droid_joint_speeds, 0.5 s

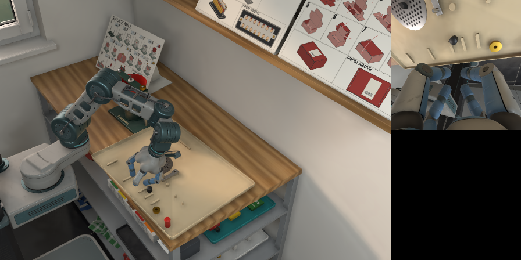R joints -13 70 32 85 47 87 45, 336 -256 125, -26 34 -90, -85 -53 5, 34, tips 0 -27 158, 26 0 157, 0 27 158, -27 0 157. Torso joints 594. Base. Camera -183 -1283 1263, 47 62 -63, 80 -60 1

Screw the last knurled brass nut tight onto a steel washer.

[0.87, -0.98, -0.47, 0.84, -0.59, -0.56, 0.09, 0.79, 0.000, 0.000, 0.000, 0.000, 0.000, 0.000, 0.000, 0.000, 0.000, 0.000, 0.000, 0.000, -0.001, 0.000, 0.000, 0.000]
